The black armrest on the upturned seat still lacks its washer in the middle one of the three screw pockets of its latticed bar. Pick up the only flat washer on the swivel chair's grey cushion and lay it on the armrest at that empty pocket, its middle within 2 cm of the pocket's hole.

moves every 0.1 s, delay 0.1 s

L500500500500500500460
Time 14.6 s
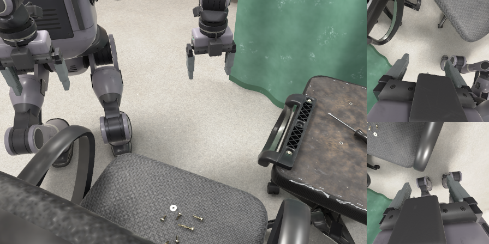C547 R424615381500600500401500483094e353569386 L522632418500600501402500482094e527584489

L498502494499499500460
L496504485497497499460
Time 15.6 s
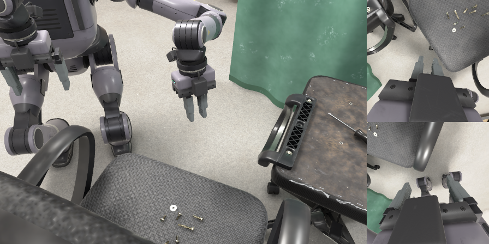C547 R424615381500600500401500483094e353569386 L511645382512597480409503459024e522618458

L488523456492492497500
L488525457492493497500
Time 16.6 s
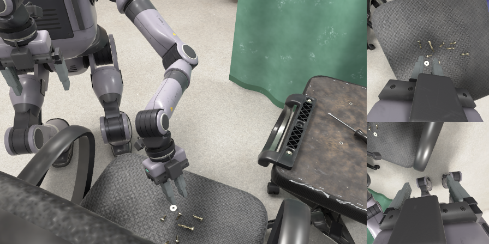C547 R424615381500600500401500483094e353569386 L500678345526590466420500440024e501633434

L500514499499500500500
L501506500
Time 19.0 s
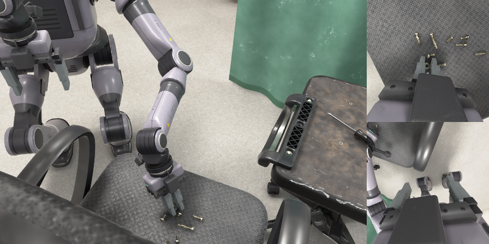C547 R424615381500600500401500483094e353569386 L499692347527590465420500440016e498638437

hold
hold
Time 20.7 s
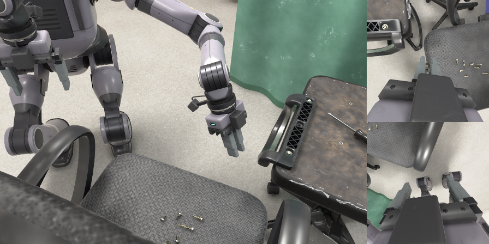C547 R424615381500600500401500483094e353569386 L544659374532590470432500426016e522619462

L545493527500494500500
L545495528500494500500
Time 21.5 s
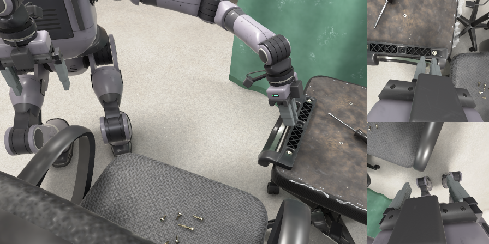C547 R424615381500600500401500483094e353569386 L584657398537590476446500416016e527609473

L537509523500495500500
L531512519500496500500
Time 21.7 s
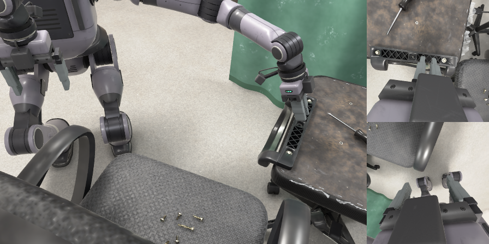C547 R424615381500600500401500483094e353569386 L593659404537590477449500414016e527610472

L521513513500497499500
L511512506
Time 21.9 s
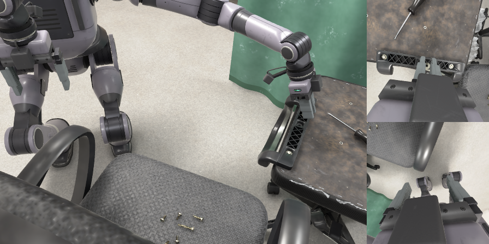C547 R424615381500600500401500483094e353569386 L598662407538590478451500413016e526611470

L505507502
L501503500
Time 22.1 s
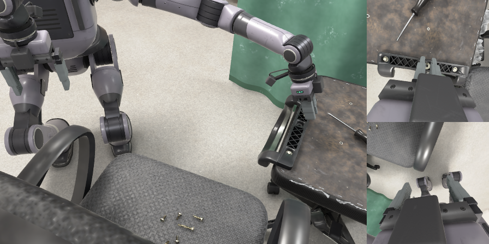C547 R424615381500600500401500483094e353569387 L599663407539590478451500413016e526611469

hold
hold
hold
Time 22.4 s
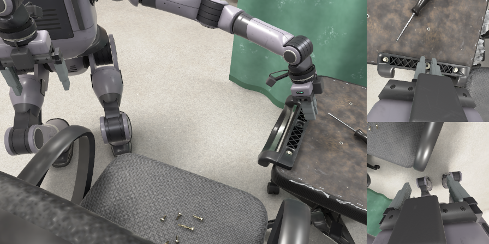C547 R424615381500600500401500483094e353569386 L599664407539590479451500413016e526612469

L499506503
L499512506
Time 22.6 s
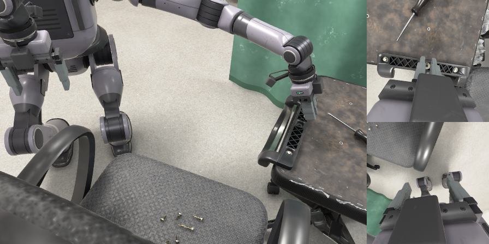C547 R424615381500600500401500483094e353569386 L599665408539590479451500413016e526612470

L499513507
L499513507
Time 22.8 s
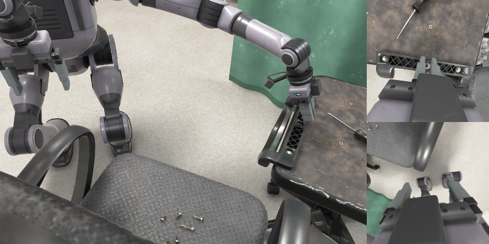C547 R424615381500600500401500483094e353569386 L599668410539590479451500413016e526612472

L499516504
L500518501
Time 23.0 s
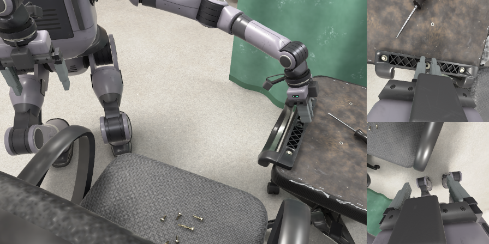C547 R424615381500600500401500483094e353569387 L599671411539590478451500413016e526613472

L500514500
L500508500
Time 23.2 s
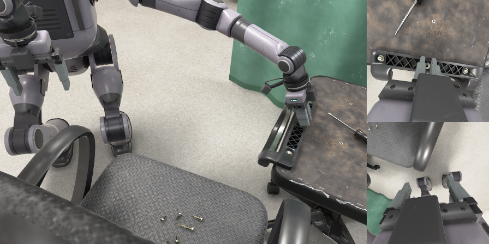C547 R424615381500600500401500483094e353569386 L599675411539590478451500413016e525615472

L500503500
hold
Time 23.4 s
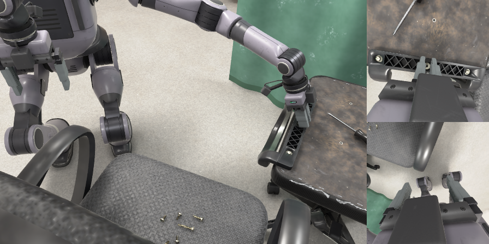C547 R424615381500600500401500483094e353569386 L599675411539590478451500413016e525615471

hold
L500501500500500501508
hold
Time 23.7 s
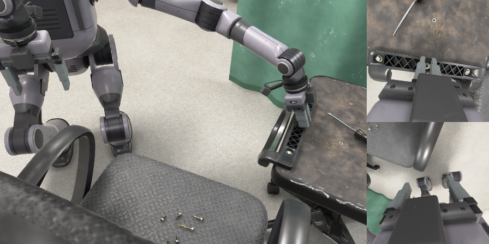C547 R424615381500600500401500483094e353569386 L599675411538590478451500413016e525615471

hold
hold
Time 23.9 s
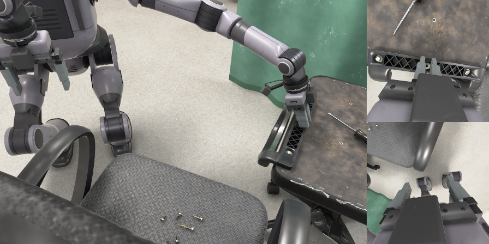C547 R424615381500600500401500483094e353569386 L599675411538590478451500413024e525615471

hold
hold
L500497501
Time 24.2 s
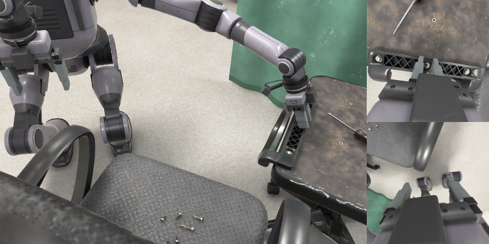C547 R424615381500600500401500483094e353569386 L599675411538590478451500413024e525615471

L499488501
L497476501500500500540
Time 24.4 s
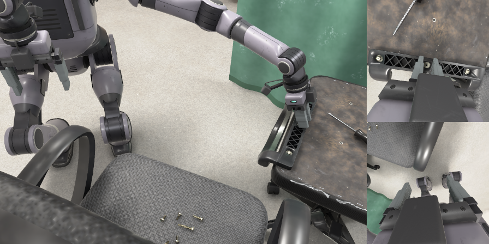C547 R424615381500600500401500483094e353569386 L598673411538590479451500413024e526614472

L495467502500500500540
L490464505500500500540
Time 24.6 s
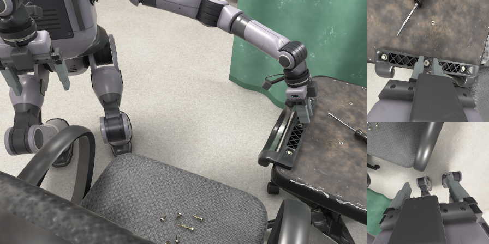C547 R424615381500600500401500483094e353569386 L597666411538590479451500413032e527610475

L484461507500500500540
L480465508500500500531
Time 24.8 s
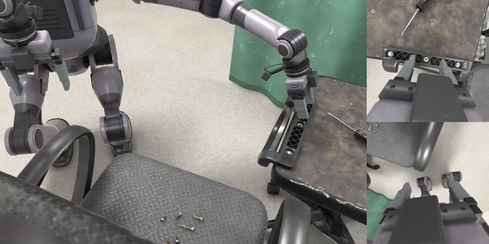C547 R424615381500600500401500483094e353569387 L594657413539590479451500413064e528603481

L477472507e500434519
L479481506e496441510
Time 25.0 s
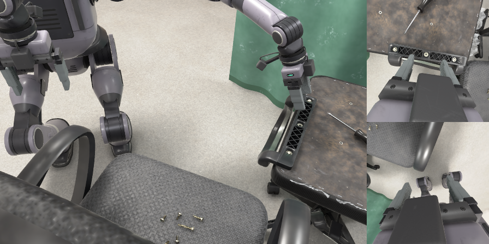C547 R424615381500600500401500483094e353569386 L589651415539590479451500413094e528589485

L485488507
L491495505
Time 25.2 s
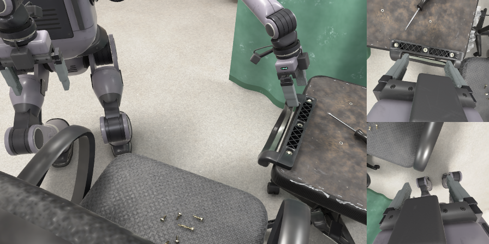C547 R424615381500600500401500483094e353569386 L586648416539590479452500412094e527579487

L496498502
hold
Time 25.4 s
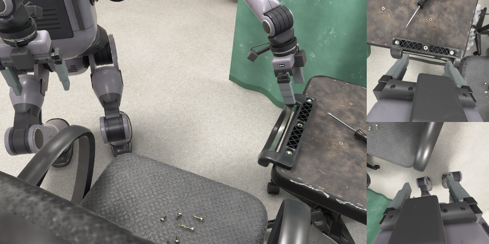C547 R424615381500600500401500483094e353569386 L585648417538590479452500412094e527578487

hold
hold
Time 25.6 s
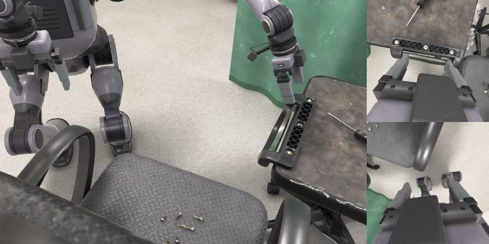C547 R424615381500600500401500483094e353569386 L585648417538590479452500413094e527578487

hold
hold
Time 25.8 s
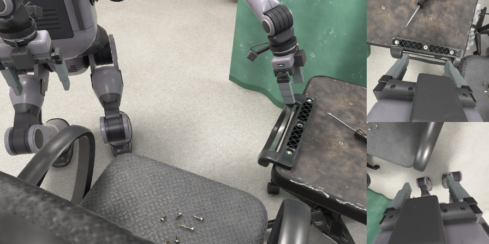C547 R424615381500600500401500483094e353569386 L585648417538590479452500413094e527578487

hold
hold
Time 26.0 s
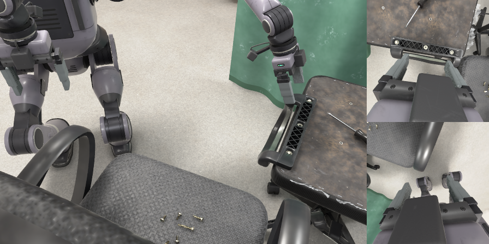C547 R424615381500600500401500483094e353569386 L585648417538590479452500413094e527578487

hold
hold
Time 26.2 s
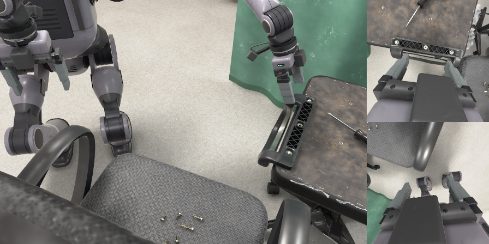C547 R424615381500600500401500483094e353569386 L585648417538590479452500413094e527578487

done
